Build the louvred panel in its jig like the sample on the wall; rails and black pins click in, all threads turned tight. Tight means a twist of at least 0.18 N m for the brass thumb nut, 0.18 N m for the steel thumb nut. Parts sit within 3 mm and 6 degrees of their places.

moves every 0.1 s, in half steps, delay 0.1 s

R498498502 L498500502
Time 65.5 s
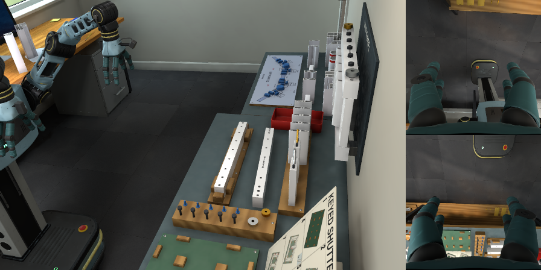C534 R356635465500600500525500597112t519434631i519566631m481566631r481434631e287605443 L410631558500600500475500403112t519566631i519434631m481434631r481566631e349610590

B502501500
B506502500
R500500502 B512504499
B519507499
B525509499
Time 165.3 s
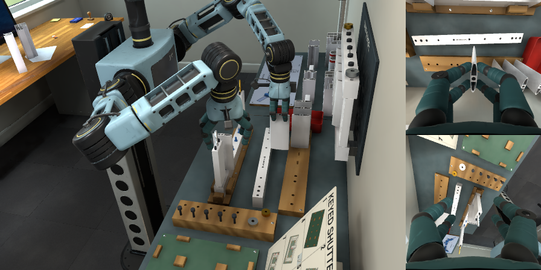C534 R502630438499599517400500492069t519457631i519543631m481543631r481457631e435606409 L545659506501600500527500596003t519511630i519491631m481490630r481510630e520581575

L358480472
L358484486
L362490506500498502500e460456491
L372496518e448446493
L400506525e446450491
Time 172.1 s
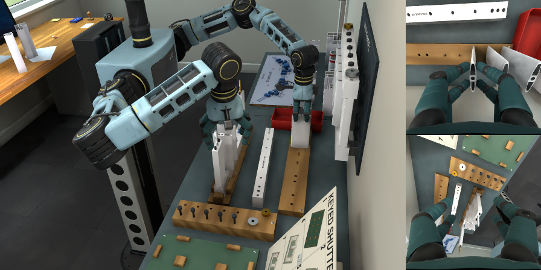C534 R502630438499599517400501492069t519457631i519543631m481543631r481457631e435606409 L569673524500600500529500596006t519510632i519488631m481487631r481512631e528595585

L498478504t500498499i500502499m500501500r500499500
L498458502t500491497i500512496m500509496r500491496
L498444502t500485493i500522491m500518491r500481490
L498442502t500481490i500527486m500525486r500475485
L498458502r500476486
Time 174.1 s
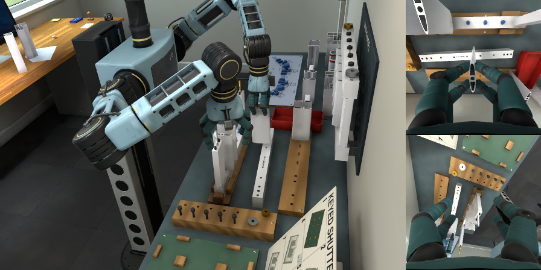C534 R502630438499599517400500492069t519457631i519543631m481543631r481457631e435606409 L529657514501600499530501595003t519508631i519489631m481490630r481509630e520578587

L374494522
L400506525
L432516521e484482500
L462516513e488488496
L482510508
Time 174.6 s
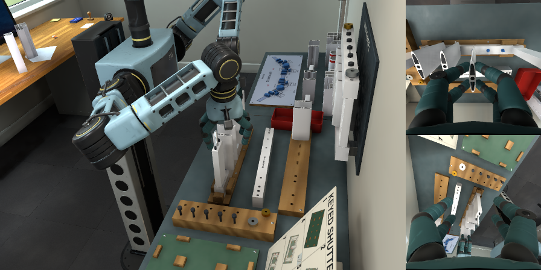C534 R502630438499599517400500492069t519457631i519543631m481543631r481457631e435605409 L508657517501600499530501595003t519508631i519489631m481490630r481509630e514570588

hold
hold
hold
hold
L498502502
L498506502498502500500
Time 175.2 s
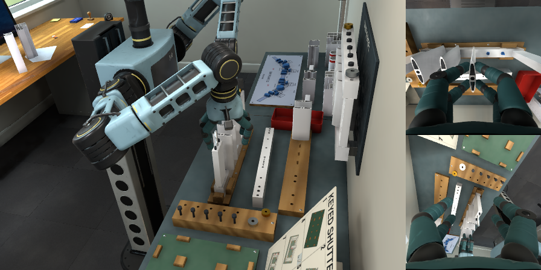C534 R502630438499599517400501492069t519457631i519543631m481543631r481457631e435606409 L507658518500600499530501595003t519508631i519489631m481490630r481509630e513569587

L498510502
L498510502
L498512502
L498512502e500500492
L498512502e498498490
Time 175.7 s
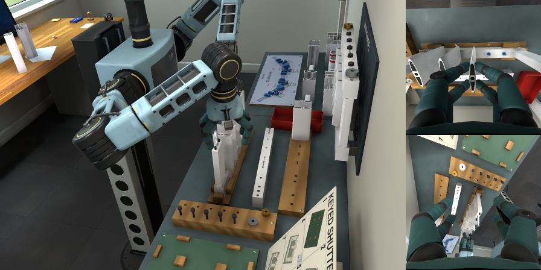C534 R502630438499599517400501492069t519457631i519543631m481543631r481457631e435606409 L507660517500600498531502595003t519508631i519489631m481490630r481509630e514570587

L498512504t499484492m500524486e498498490
L498512504e498498492
L498512504e498500492
L500512502e498500490
L500512502e500500490
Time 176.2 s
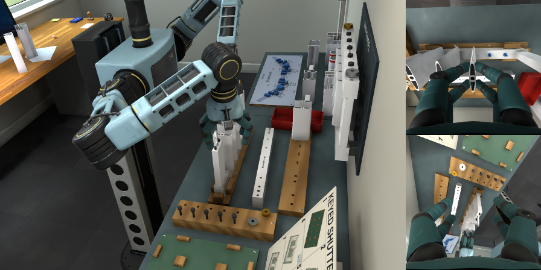C534 R502630438499599517400500493069t519457631i519543631m481543631r481457631e435606409 L507663518500600498531502595003t519508631i519489631m481490630r481509630e513569585

L500510502e500500492
hold
L498498502
hold
hold
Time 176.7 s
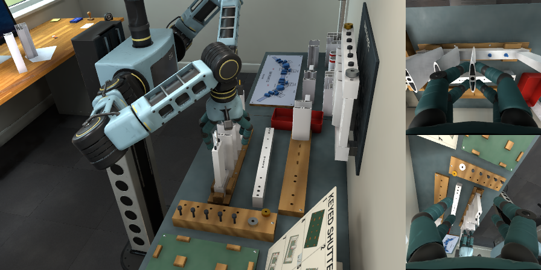C534 R502630438499599517400501493069t519457631i519543631m481543631r481457631e435605409 L507664517500600498531502595003t519508631i519489631m481490630r481509630e513569584

hold
hold
L498500504
Lt500487494i500522489m500519490r500481490
Lt500495498i500509497m500508497r500493497
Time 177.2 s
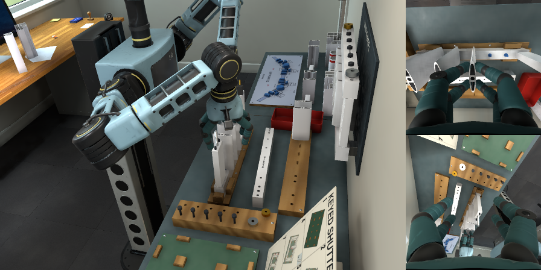C534 R502630438499599517400501492069t519457631i519543631m481543631r481457631e435605409 L507664517500600498531502595003t519508631i519489631m481490630r481509630e513569584

L500498502t500501500i500499500m500499500r500501500
Lt500503500i500497500m500497500r500503500
L498496502t500504500i500495500m500495500r500504500
L498476504t500510500i500492500m500491500r500509500
L504454504i500494500m500493500r500507500
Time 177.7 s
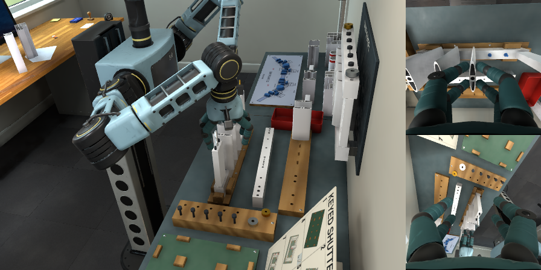C534 R502630438499599517400500493069t519457631i519543631m481543631r481457631e435606409 L507663517500600498531502595011t519512631i519485631m481486631r481513631e513569584

L534450512t500505499i500497499m500497500
L570462523
L604482533502498500500i500501500
L621498540t500500501
L629508542
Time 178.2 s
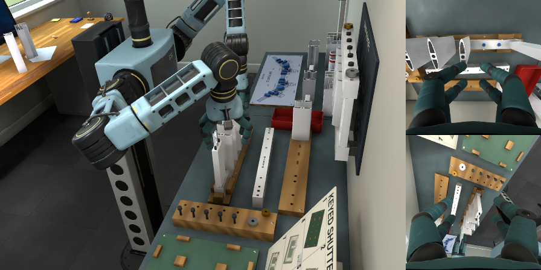C534 R502630438499599517400501492069t519457631i519543631m481543631r481457631e435605409 L518656521499600498531502595022t519519630i519481631m481481631r481519631e514570591

L631512542
L633514544502498498500
L633514544
L635514544
L635514544
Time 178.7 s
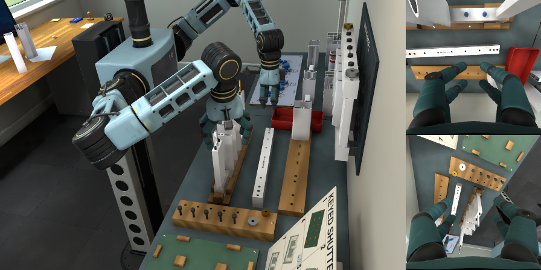C534 R502630438499599517400501493069t519457631i519543631m481543631r481457631e435606409 L545658528499600499530501595022t519519632i519481631m481481631r481519631e519577597

L631516542502498498500e532558498
L623520540e532562492
L600536533e532568492
L570554525e526562492
L538564515500498496500e520552494
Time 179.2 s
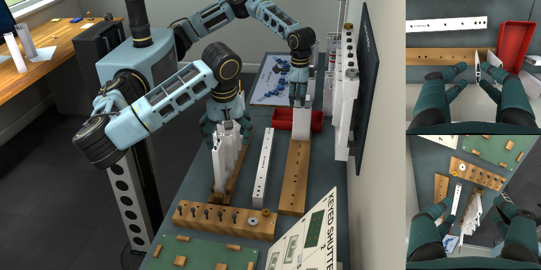C534 R502630438499599517400501493069t519457631i519543631m481543631r481457631e435605409 L569663535499600500529501596021t519519632i519481631m481481631r481519631e525588596

L516564508
L504544502
L500524502
hold
hold
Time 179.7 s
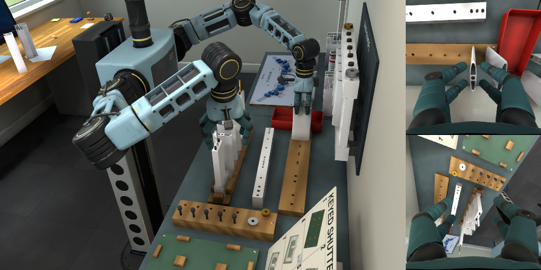C534 R502630438499599517400501493069t519457631i519543631m481543631r481457631e435606409 L573673537500600500528500596021t519519632i519481631m481481631r481519631e528595596

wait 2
L498500500t500494500i500505500m500504501r500496501
hold
Lt500494499i500505500m500505500r500496500
Lt500494500i500505500m500506500r500494500
L498500502t500494500i500505500m500506500r500494500
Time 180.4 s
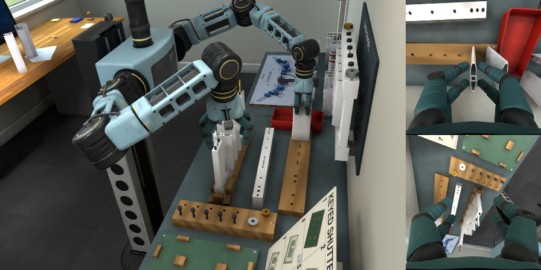C534 R502630438499599517400500492069t519457631i519543631m481543631r481457631e435606409 L573673536500600500528500596012t519513631i519486631m481485631r481516631e528596595

Lt500495500i500505500m500506500
Lt500500499i500501500m500506500r500494500
L498496502t500495497i500507497m500506497r500494497
L498480502t500488494i500517492m500515492r500484492
L498458502t500482491i500525486m500524486r500476486
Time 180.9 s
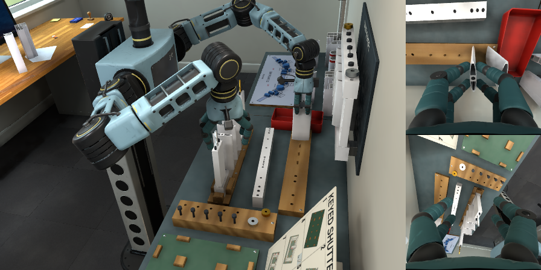C534 R502630438499599517400501492069t519457631i519543631m481543631r481457631e435606409 L573673536500600500528500596006t519510631i519488632m481490632r481511632e528596595

L498444502t500482491i500526485m500525485r500475485
L498442502r500476487
L498458502t500483492
hold
hold
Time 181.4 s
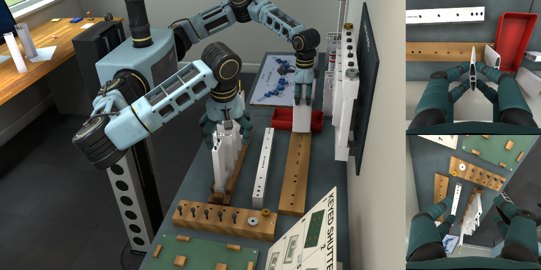C534 R502630438499599517400501493069t519457631i519543631m481543631r481457631e435606409 L573664536500600500528500596003t519508630i519489631m481490631r481510631e527592596

hold
hold
L474494496
L448490489500502500500
L414484481
L392480474
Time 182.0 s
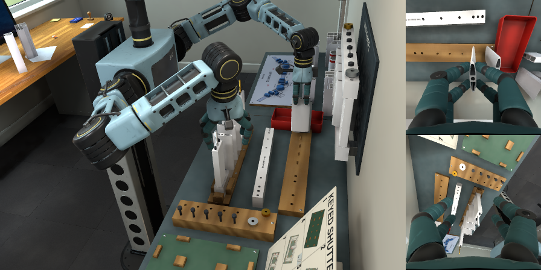C534 R502630438499599517400500492069t519457631i519543631m481543631r481457631e435606409 L570663536500600500528500596003t519508631i519489631m481491631r481510631e526591597

L374478472500502500500
L366478470500504502500
L364478470e478460502
L362478472498504502500
L360480482
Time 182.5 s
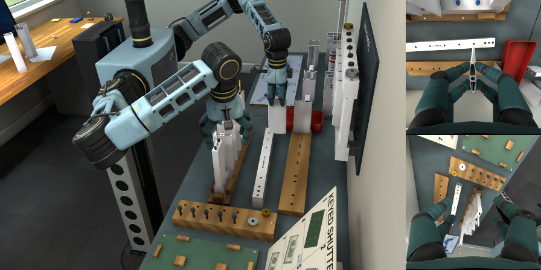C534 R502630438499599517400500492069t519457631i519543631m481543631r481457631e435606409 L546659530501600500530500595003t519508631i519489631m481491631r481510631e522583600

L360484494
L366490510
L376496522
L402506523
L432516521
